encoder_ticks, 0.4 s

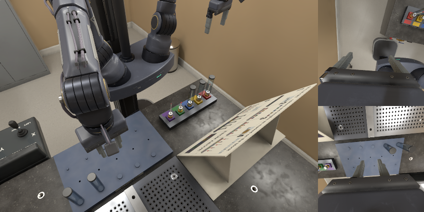R joints -9 27 -37 74 -2 76 -17, 488 -402 188, 0 0 -100, -12 -99 0, 39. L joints -13 -10 -11 109 -22 82 5, 311 301 239, 0 0 -100, 0 -100 0, 110. Torso joints 495. Base. Camera 762 -464 664, -48 43 -77, 67 74 0
1944,2350,1625,2891,2020,2912,1858,39,1900,1931,1919,3287,1795,2986,2106,110,495,0,0,2048

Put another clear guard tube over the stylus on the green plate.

2091,2414,1639,2784,2067,2921,1741,39,1900,1931,1919,3288,1794,2986,2106,110,495,0,0,2048
